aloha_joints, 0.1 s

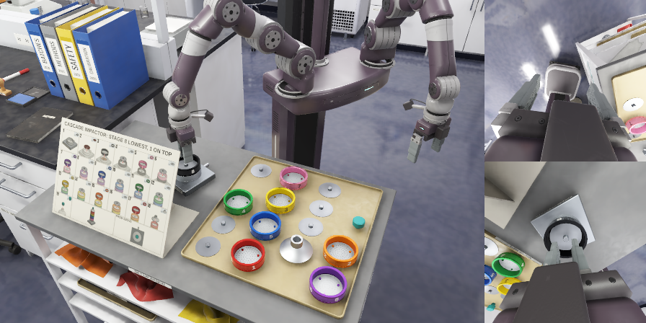R joints 90 48 -9 110 -1 31 1, 56 -604 98, -1 0 -100, -100 2 1, 26. L joints -21 32 22 91 0 36 21, 449 34 107, 0 0 -100, 0 -100 0, 94. Torso joints 706. Base. Camera 1050 -918 877, -70 36 -62, 49 87 -4
[-0.373, 0.556, 0.376, 1.589, 0.001, 0.621, 0.373, 1.00, 1.578, 0.837, -0.157, 1.922, -0.015, 0.541, 0.026, 0.28, 0.706, 0.000, 0.000, 0.000]

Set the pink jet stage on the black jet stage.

[-0.373, 0.556, 0.376, 1.589, 0.001, 0.621, 0.372, 1.00, 1.509, 0.704, -0.127, 2.087, -0.035, 0.452, 0.113, 0.70, 0.706, 0.000, 0.000, 0.000]
